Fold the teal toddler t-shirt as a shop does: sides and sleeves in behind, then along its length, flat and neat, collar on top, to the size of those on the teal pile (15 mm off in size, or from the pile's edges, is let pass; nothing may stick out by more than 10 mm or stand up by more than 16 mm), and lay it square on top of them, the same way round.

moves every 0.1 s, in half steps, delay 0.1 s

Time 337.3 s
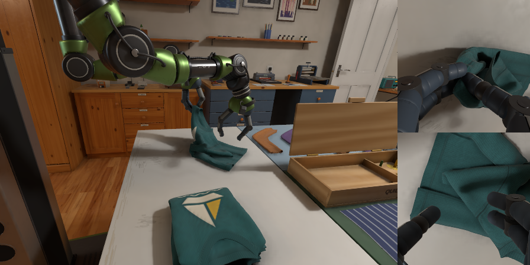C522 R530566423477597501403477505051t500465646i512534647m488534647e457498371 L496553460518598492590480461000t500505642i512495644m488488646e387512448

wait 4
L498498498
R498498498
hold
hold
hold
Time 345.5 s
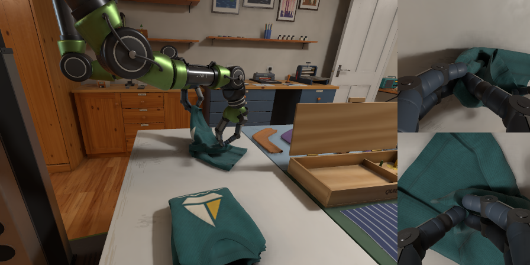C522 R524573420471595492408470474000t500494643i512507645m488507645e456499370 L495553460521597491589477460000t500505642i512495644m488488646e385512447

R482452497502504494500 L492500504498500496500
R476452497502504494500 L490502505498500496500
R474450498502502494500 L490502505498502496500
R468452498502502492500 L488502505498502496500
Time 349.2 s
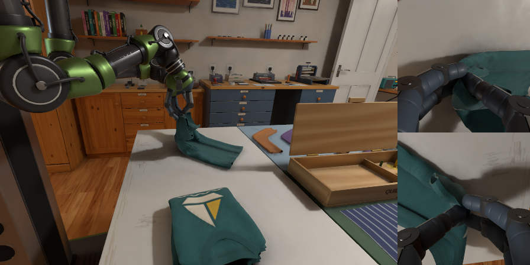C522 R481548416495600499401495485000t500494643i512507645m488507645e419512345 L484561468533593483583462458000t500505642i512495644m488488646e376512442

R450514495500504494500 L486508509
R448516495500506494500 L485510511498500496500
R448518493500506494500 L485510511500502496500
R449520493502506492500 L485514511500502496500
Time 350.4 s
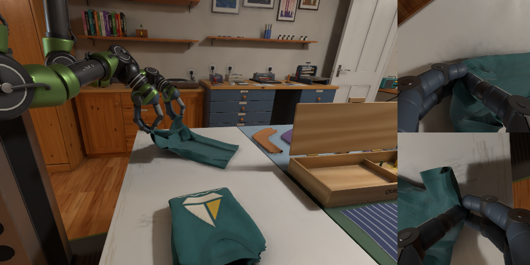C522 R457560413509600499401509495000t500494643i512507645m488507645e414511329 L478568474539590479579455458000t500505642i512495644m488488646e375511440

R472538494500506492500 L488520507500500496500
R474538496500504494500 L488520507500502496500
R478538495502504494500 L488520505498502496500
R480536495502504494500 L490518505
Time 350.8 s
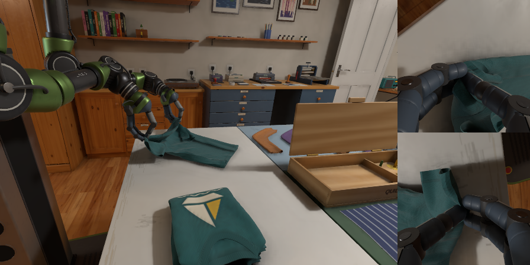C522 R452567412514599499401514498000t500494643i512507645m488507645e415511327 L476572476541588478578453458000t500505642i512495644m488488646e376511440

R484534495502504494500 L492518504498500496500
R486532497500504494500 L492518502
R488532497500504494500 L492518502
R490528497500504496500 L494514502500502498500
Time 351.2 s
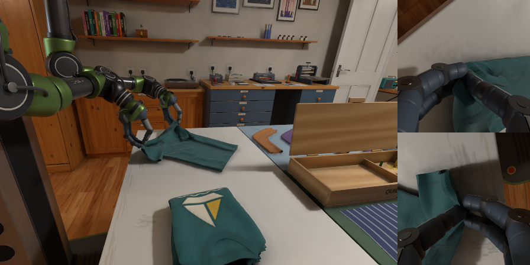C522 R449573412518598500402518501000t500494643i512507645m488507645e416511327 L474575476543587476577451459000t500505642i512495644m488488646e377512440

R492526496500504496500 L496512502
L496508500
hold
hold
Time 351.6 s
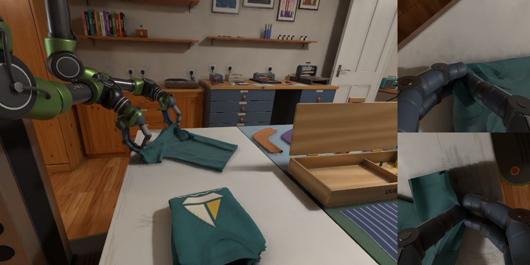C522 R448578411521598499402521503000t500494643i512507645m488507645e417511328 L474578477544587476576450458000t500505642i512495644m488488646e377512440

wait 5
R498500498 L498498500500500498500
R498502498500502496500t500507497i500494498m500493498 L498500500498500496500
R496504500500502492500t500508496m500493497 L496502500496500494500
R494508500499504490500 L494502502496500492500
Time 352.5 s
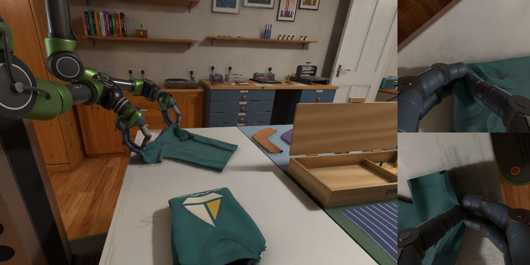C522 R448578411521598499402521504000t500494643i512507645m488507645e417511328 L474578477544586476575449458000t500505642i512495644m488488646e377512440

R492508502499506488500i500493497m500493497 L494502504495498490500
R492510500499508486500 L492504504493498488500
R492510502499508484500 L492506502493500488500
R492510500499508484500 L492506502493500486500
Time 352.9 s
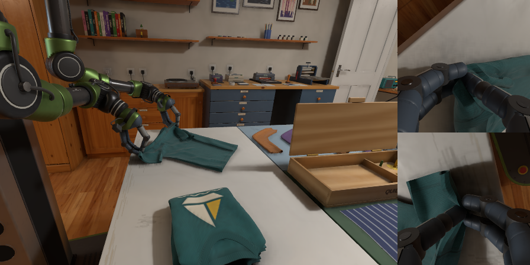C522 R447579412528596498404528507000t500494643i512507645m488506645e418511330 L473579478549583473573444460000t500505642i512495644m488488646e378512440

R492508500499508486500 L492504504493500488500
R492508500499506488500 L494504502493500490500
R494506500499506490500 L494502502496500492500
R498504500500504492500t500505498i500496498m500496498 L498500498498500494500t500497499i500501499m500507498
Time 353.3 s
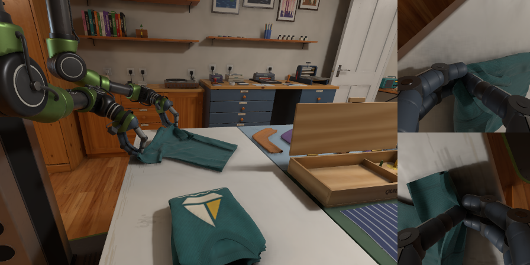C522 R446581412536593496407536511000t500494643i512507645m488506645e418512334 L472580478555578470569437463000t500505642i512495644m488488646e379512441

R504498500t500497500i500503500m500503500 L502496498t500505502i500495501m500501500
R506496498t500491502i500507501m500508501 L504494496t500510503i500491502m500498501
R508496498t500491502 L506494496t500511503i500490503m500496501
R508496498t500489502i500509501m500510501 L504494494t500513502i500490502m500493501
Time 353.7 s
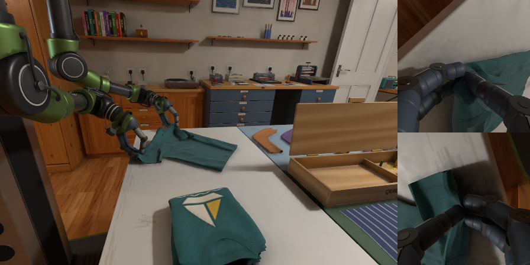C522 R447581412539592495409540512001t500491644i512509645m488509645e418512335 L472580478557576469567435464003t500509644i512491645m488488646e379512441

R508496498t500494501i500505501m500505501 L506492494t500506500i500495500m500496500
R508496498t500493500i500508500m500507500 L504492494t500506500i500494500m500494500
R508496496t500496500i500504500m500504500 L506492496t500502500m500497500
R508494498t500493500i500507500m500507500 L504494496t500506500i500493500m500494500
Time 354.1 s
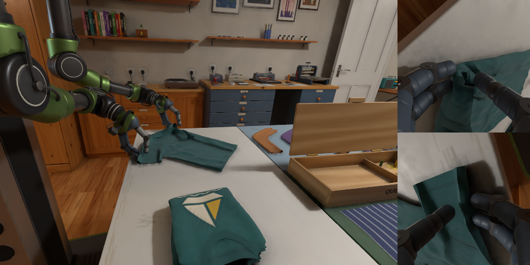C522 R448581412539592495409539512019t500481646i512517646m488517647e418512335 L473579477557576469567435464021t500520645i512482646m488482647e379512441

R506494498t500496500i500504500m500504500 L506492496t500503500i500496500m500496500
R506496498t500493500i500507500m500507500 L506492496t500507500i500493500m500493500
R506496498 L504492496
R502496498 L498494498
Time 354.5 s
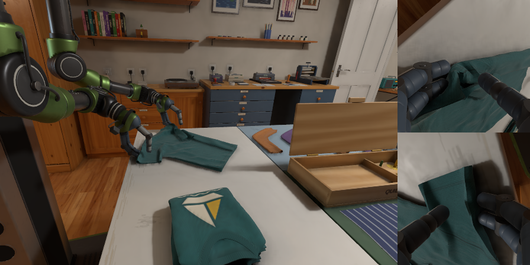C522 R450580412539592495409539512032t500475646i512524646m488524647e418512334 L474577477557576469567435464032t500525646i512476647m488476647e379512441

R496496498t500499500 L492496502t500501500
R490494499 L488494505
R486492501 L484492507
R486486501 L484486507
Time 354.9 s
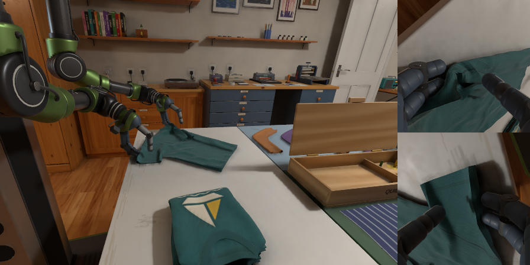C522 R450579412539592495409539512039t500471646i512527646m488528647e418512334 L474577477557576469567435464039t500529646i512472647m488472647e379512441

R486480501 L484480507
R490472501 L486472507
R490468501 L488466507
R492464500 L492462502
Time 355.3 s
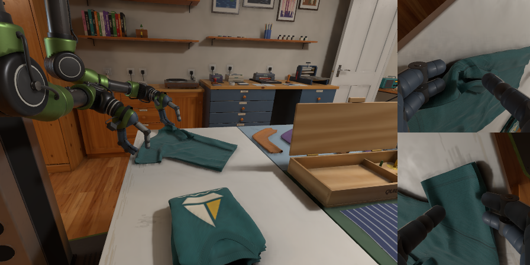C522 R447576412539592495409539512039t500471646i512527646m488528647e418512334 L471574479557576469567435464039t500529646i512472647m488472647e378512439

R494462500 L494460500
R496462498 L496462500
R498468498 L496466500
R498478498 L498478500
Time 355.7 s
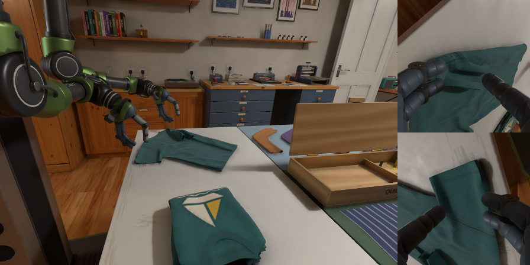C522 R446570412539592495409539512039t500471646i512527646m488528647e418512333 L470567479557576469567435464039t500529646i512472647m488472647e377511437

hold
hold
hold
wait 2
R500500500
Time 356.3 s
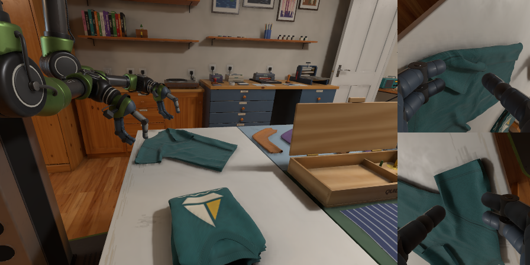C522 R446567412539592495409539512039t500471646i512527646m488528647e418512332 L470565479557576469567435464039t500529646i512472647m488472647e376511436

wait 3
R506496508502506502500 L496500496500498500500i500501500m500501500
R515494515506510504500 L494500492500498502500t500499500
R523492523508516506500 L489500491502496502500
R527492522508518506500 L489500489502496502500
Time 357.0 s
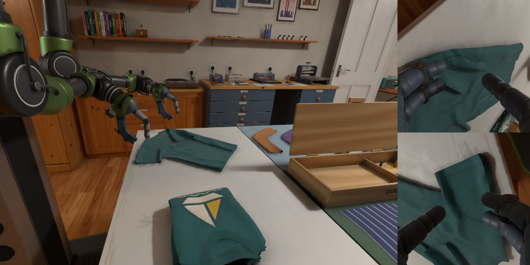C522 R448567414538593495409538516039t500471646i512527646m488528647e418512334 L469565479557577469568436464038t500529646i512473647m488473647e376511436

R528490526508522506500 L489502489502494502500t500496499i500503499m500503499
R530490526508522506500 L489502489500494504500t500497500i500503500m500503500
R530490530510524507500 L487502487500494504500t500496499i500503499m500503499
R532492530510524507500t500501500m500499500 L487502487500494504500t500498500i500502500m500502500
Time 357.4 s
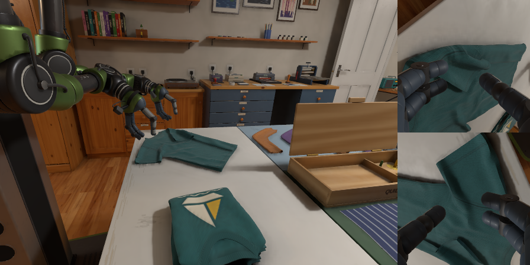C522 R453565419533594495411533530039t500471646i512527646m488528647e417512340 L468565477556578472570437466033t500525645i512475646m488475646e373510433

R532492532512528507500 L487504485502494504500t500497500i500502500m500502500
R532492530512528507500 L485504485502494504500t500499501
R532492532513530509500 L485504485502494504500t500498500m500502500
R532494532513530509500t500501500 L485504485500494504500t500494498i500504499m500505499
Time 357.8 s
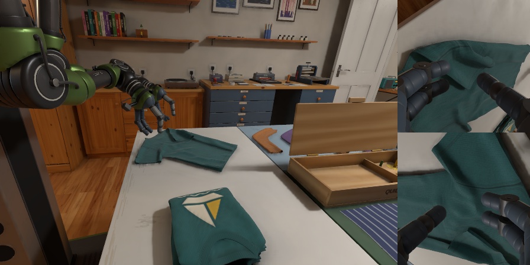C522 R459564425528596497415526546038t500472646i512527646m488527647e418512348 L466566475555579475573439468029t500523646i512477646m488477646e370510430

R532496532515532509500i500499500 L487506485500492504500t500498499i500501500m500501500
R530498530515534509500 L487506487502492504500t500495499i500503500m500503500
R528498530515534511500 L487508487502492504500t500502501i500499501m500499501
R528498530515534511500t500501500 L489506489502494504500t500497500i500502500m500503500
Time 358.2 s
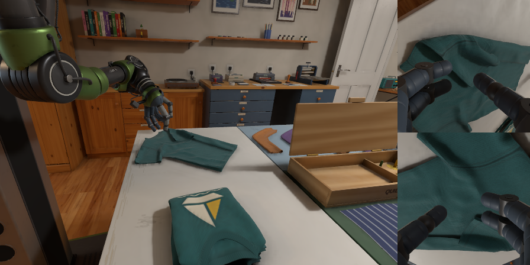C522 R464564431522598500425516564037t500473646i512527646m488527647e420511356 L463567473554581478576441471022t500519644i512479646m488480646e367508427

R528500528515536511500t500501500m500499500 L494504492t500500501i500502500
R526502527515534509500t500500499 Lt500498499
R517502517510524507500t500499500 Lt500494498i500506498m500506498
L498498498t500499500i500501500m500501500
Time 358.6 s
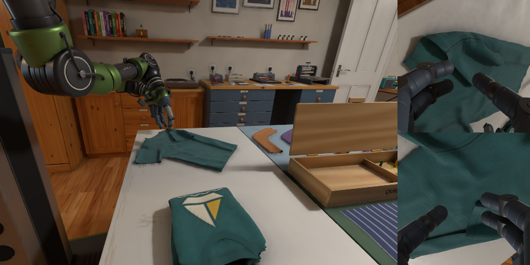C522 R469564436516599505439506579036t500473645i512527646m488526647e424509364 L462568472553582479577443472019t500518644i512481646m488482646e365508425

Lt500497499i500502499m500503499
R498498498 Lt500504502i500499501m500498501
hold
hold
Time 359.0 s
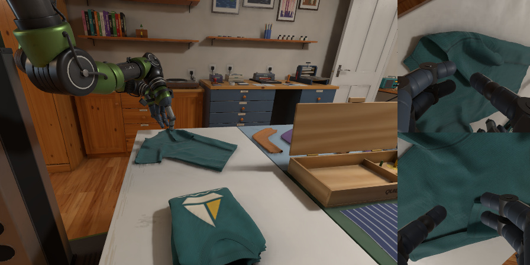C522 R469564437515599506442504581037t500472645i512527646m488526647e425509365 L462568471554582479577443472016t500516645i512483646m488484646e365507425

hold
R498494498 L500494498
R498482498e500482500 L500482498e500482500
R498466498e500466500 L498466498e500466500
R498456498e500454502 L498456498e500454500
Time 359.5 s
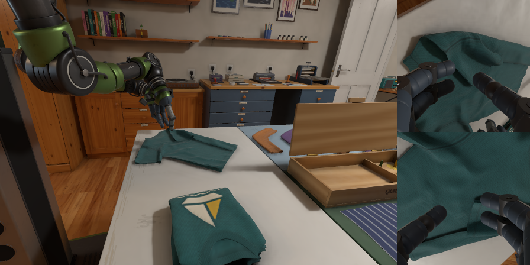C522 R469564437515599506442504581037t500472646i512527646m488526647e425508365 L462567472554582479577443472019t500519646i512482646m488483646e365507425

R498462498e500460502 L498462498e500460500
R498476498 L498476498
hold
hold
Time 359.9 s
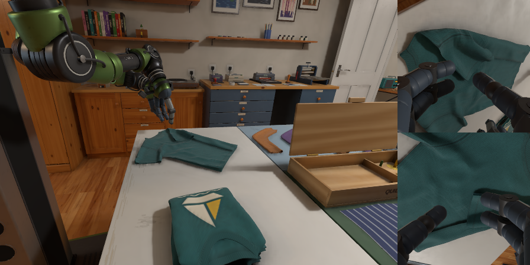C522 R469557437515599506442504581037t500472646i512527646m488526647e425501366 L462561471554582479577443472019t500519646i512482646m488483646e365500425

hold
R502502502502506500500 L500500500502502502500
R504504504504510502500 L500502500502504504500t500499500
R506508508506516504500 L500506500504506508500i500501500
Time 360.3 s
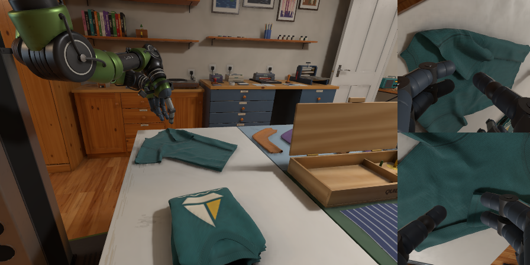C522 R469557437515599506443503582037t500472646i512527646m488526647e425501366 L462561472553582479577443472019t500519646i512482646m488483646e365500425

R509510510506518506500 L500508498505506510500i500499500
R509510512508520506500 L500508498507506510500t500496499i500502500m500502500
R509512512508520506500 L500508498507508510500t500498500
R509512512510522505500 L498510496507508510500t500497499
